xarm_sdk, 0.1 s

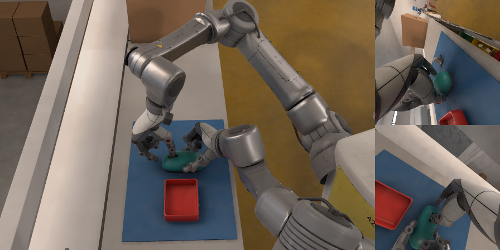R 468 -352 38, -37 18 -91, 82 -40 -41, 17, tips 15 26 134, 17 72 135, 7 47 80, -11 43 71. L 408 -330 26, 59 -26 -77, 35 94 -5, 33, tips 13 -15 134, 16 -80 135, 7 -47 73, -11 -44 65. Camera 711 424 891, -27 -68 -68, -92 38 -1
right.set_servo_cartesian([468.3, -351.7, 37.9, -155.7, 0.1, 64.0])
right.set_gripper_position(142)
right.move_thumb(14.5, 26.1, 134.1)
right.move_index(16.6, 72.4, 134.9)
right.move_middle(6.8, 46.9, 80.1)
right.move_ring(-10.5, 43.4, 71.0)
left.set_servo_cartesian([407.8, -329.6, 25.7, -176.0, 39.8, 162.2])
left.set_gripper_position(267)
left.move_thumb(12.7, -14.6, 134.0)
left.move_index(16.3, -79.7, 135.2)
left.move_middle(6.6, -47.1, 72.7)
left.move_ring(-11.0, -44.1, 64.7)

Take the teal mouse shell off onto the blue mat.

right.set_servo_cartesian([467.5, -352.1, 31.3, -155.9, 0.3, 63.9])
right.set_gripper_position(16)
right.move_thumb(15.6, 32.4, 134.2)
right.move_index(16.3, 72.8, 134.9)
right.move_middle(6.6, 47.6, 80.2)
right.move_ring(-11.3, 43.4, 71.1)
left.set_servo_cartesian([408.4, -329.4, 28.9, -176.0, 39.8, 162.3])
left.set_gripper_position(143)
left.move_thumb(14.6, -46.7, 126.9)
left.move_index(20.3, -47.7, 125.2)
left.move_middle(6.6, -47.0, 70.6)
left.move_ring(-11.0, -45.0, 61.8)
